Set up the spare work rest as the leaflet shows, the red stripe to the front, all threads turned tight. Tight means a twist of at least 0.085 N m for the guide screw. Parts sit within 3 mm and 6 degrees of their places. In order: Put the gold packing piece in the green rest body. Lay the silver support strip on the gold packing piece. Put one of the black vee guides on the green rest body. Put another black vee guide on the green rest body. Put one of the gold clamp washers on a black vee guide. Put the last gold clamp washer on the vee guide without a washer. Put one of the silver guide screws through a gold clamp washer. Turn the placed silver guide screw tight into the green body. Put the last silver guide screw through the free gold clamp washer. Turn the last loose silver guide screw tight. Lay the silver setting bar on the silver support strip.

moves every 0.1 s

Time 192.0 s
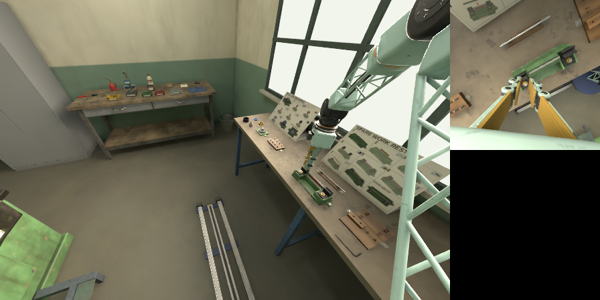C539 R623650406500600501461501408022e590487323

R560498490500539501500
R562507489499541500500
R558512490499539499500
R550516492500533499500
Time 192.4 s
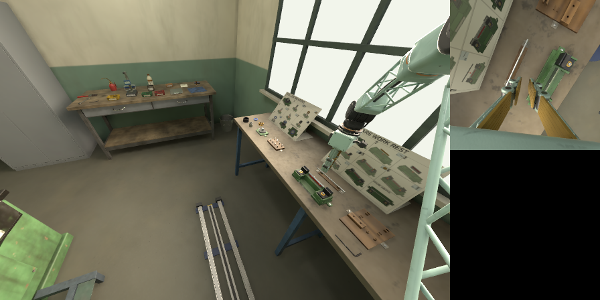C539 R648653401498600500416499446022e606492321

R541517493500526498500
R528516495500518498500
R517513497500511498500
R507507499501505498500
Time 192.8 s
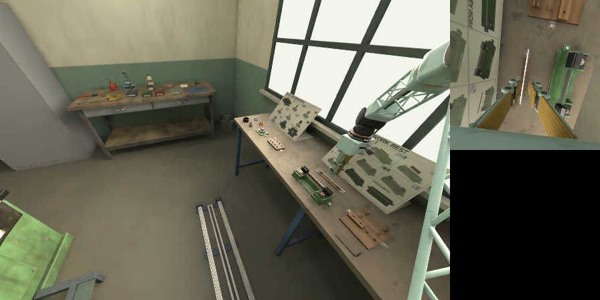C539 R659659400498600500405498468022e615498322

R502502500
R500499500500500498500
hold
hold
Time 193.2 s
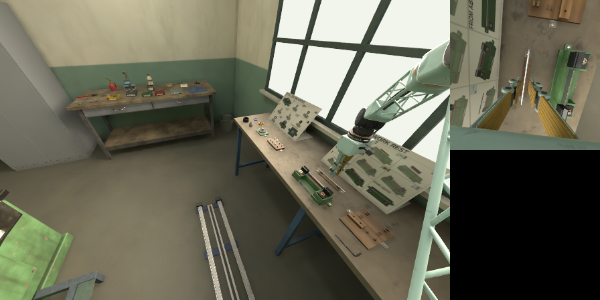C539 R660659400500600500405500469022e615498322

hold
R499508500
R499516500
R500521500
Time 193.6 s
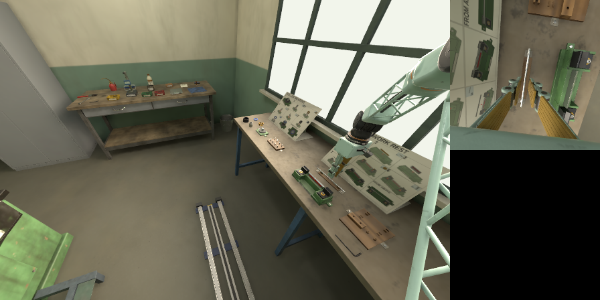C539 R659664400500600500405500469022e615499324

R500520500
R500518500
R500515500
R499508499
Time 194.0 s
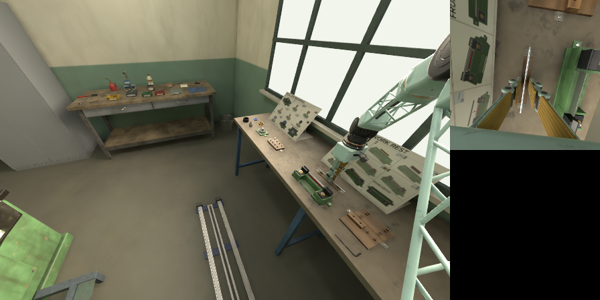C539 R660671400500600500405500469022e617504327

hold
R500500500
hold
hold
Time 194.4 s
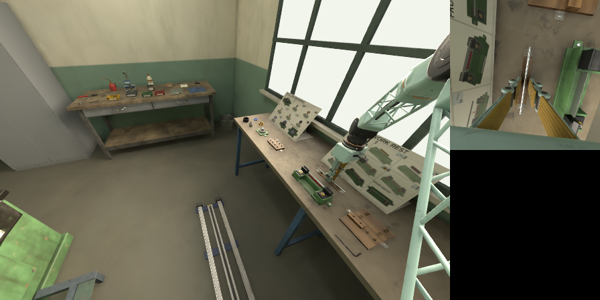C539 R659671400500600500405500469022e617504327

hold
R500500500500500500478
hold
hold
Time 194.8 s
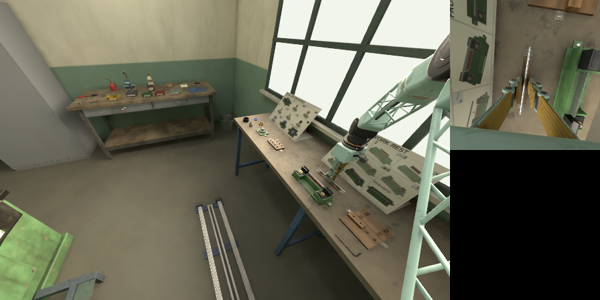C539 R659671400500600500405500469020e617504327

hold
hold
hold
hold
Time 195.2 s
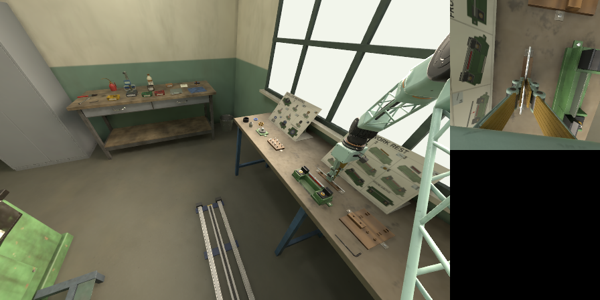C539 R659671400500600500405500469005e617504327

hold
R500493500
R497485499
R485476495
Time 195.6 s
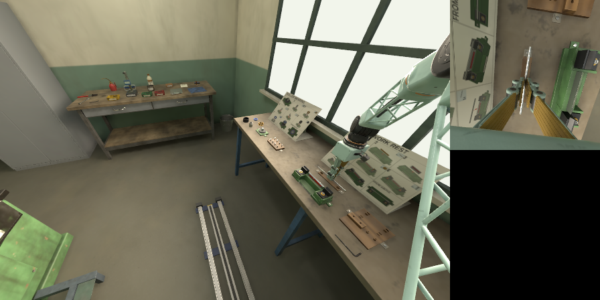C539 R658667399500600500405500469005e616502326

R470472490
R459471486
R455473485
R455478485
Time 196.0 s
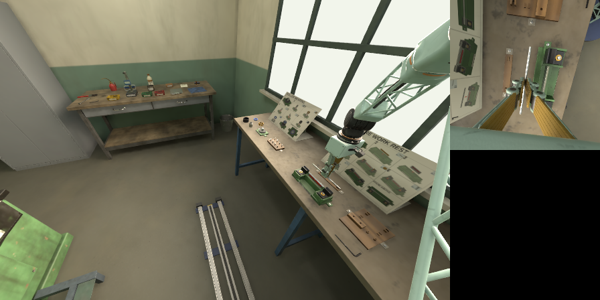C539 R643656394502600502405502469005e604488318

R461484487
R471492490
R481497494
R490500497
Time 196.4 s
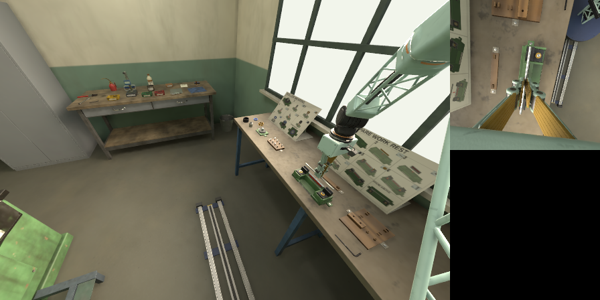C539 R629651390501600501405501469005e596481315

hold
hold
R501500500500500501500
hold
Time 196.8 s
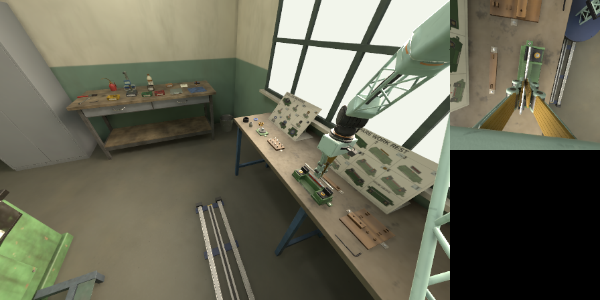C539 R629652389500600500405500469005e596482315

hold
hold
R500506500
R500512500
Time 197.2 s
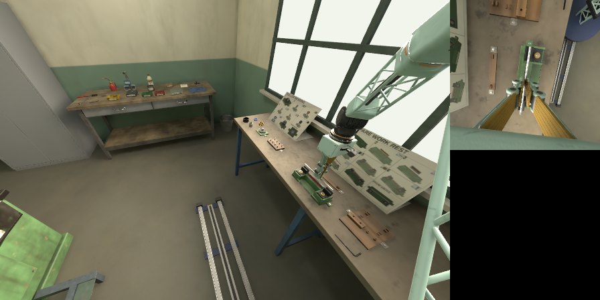C539 R629653390500600500405500469005e596482316

R500514500
R500511499
R500506500
hold
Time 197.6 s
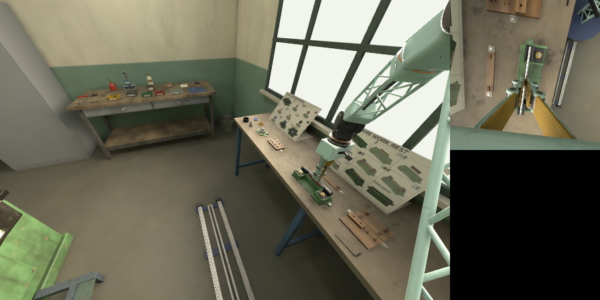C539 R629658389500600500405500469005e597485318

hold
R500500500500500500514
R500500500
hold
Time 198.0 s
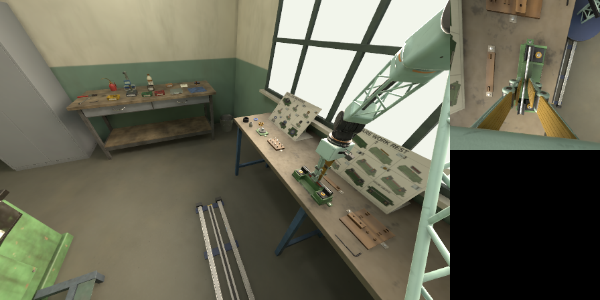C539 R629657389500600500405500469020e597485318

hold
hold
hold
R500485500
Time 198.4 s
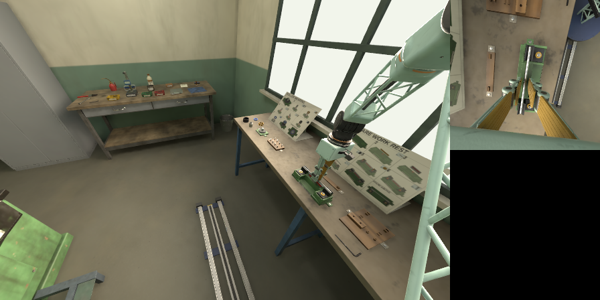C539 R629657389500600500405500469020e597485318

R498471499500500500540
R491462496500500500540
R483463495500500500540
R480464494500500500540
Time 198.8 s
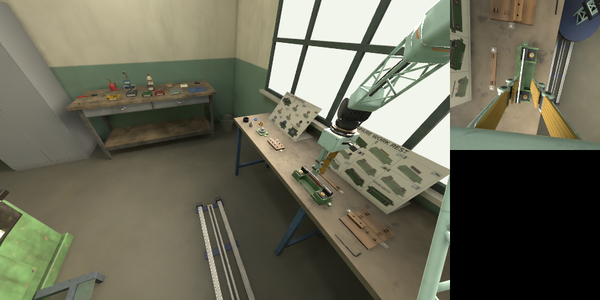C539 R624641388500600501405501469043e592476310

R481466494499500500540
R487476496499500500540
R491484497
R496493498
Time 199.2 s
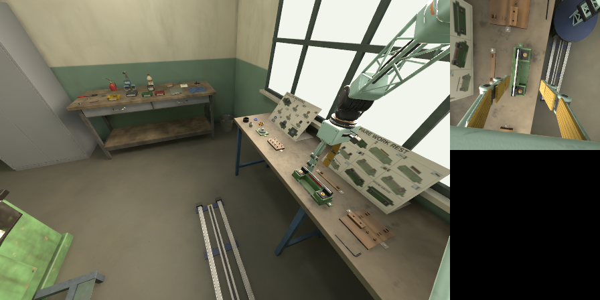C539 R619631386501600501405502469090e586469303

hold
R500501500499500501500
hold
hold
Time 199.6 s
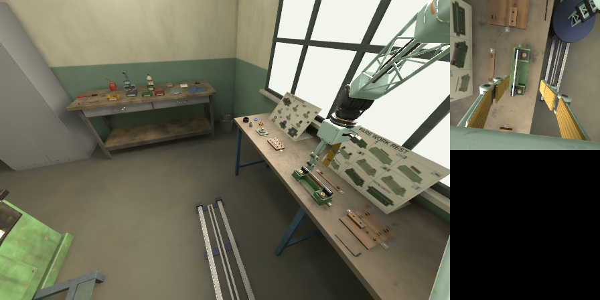C539 R619631386500600500405500469090e586469303

hold
hold
hold
hold
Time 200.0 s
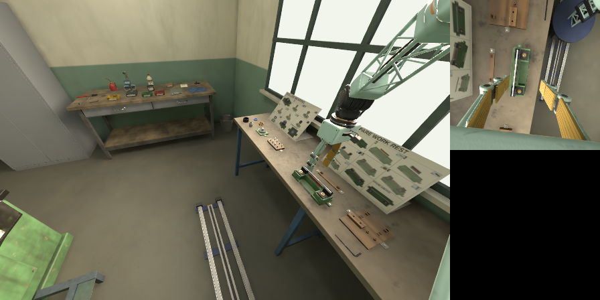C539 R619631386500600500405500469090e586469303

hold
hold
hold
hold
